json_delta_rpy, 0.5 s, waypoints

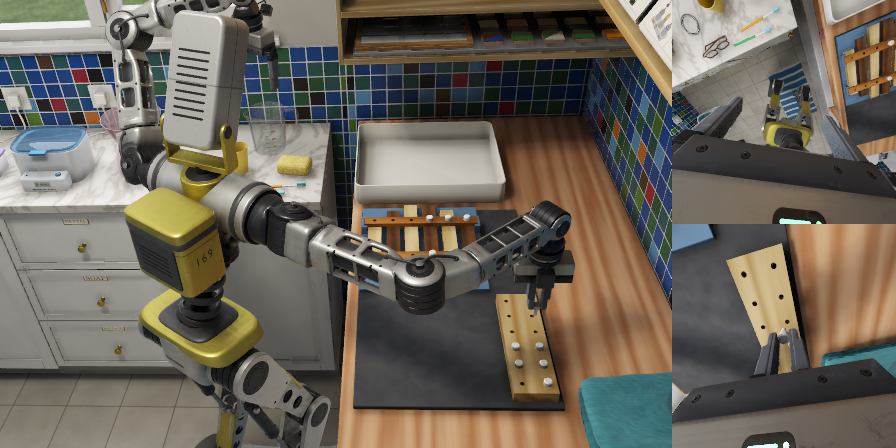R 317 -634 117, 0 0 -100, 56 -83 0, 15. L 322 111 427, 0 0 -100, 0 -100 0, 110. Base. Camera -727 -1005 1132, 61 52 -60, 62 -78 -6

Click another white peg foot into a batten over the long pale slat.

{"right": {"position": {"x": 70.4, "y": 177.8, "z": 23.6}, "rotation": {"roll": 0.1, "pitch": 0.1, "yaw": 0.1}, "grip": 0.00}, "left": {"position": {"x": 0.2, "y": 0.0, "z": -0.1}}}
